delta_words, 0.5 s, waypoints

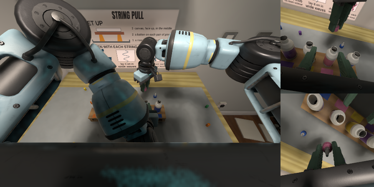R 24 373 348, -1 100 -1, -71 -1 -70, 23. L 10 386 243, 0 46 89, 100 0 0, 51. Base. Head 0 50. Camera 1407, 0 77 64, 100 0 0

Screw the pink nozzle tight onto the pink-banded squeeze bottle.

R left 14 up 8 near 8 ccw 8 close 5 L near 1 tipaway 1 B500500500
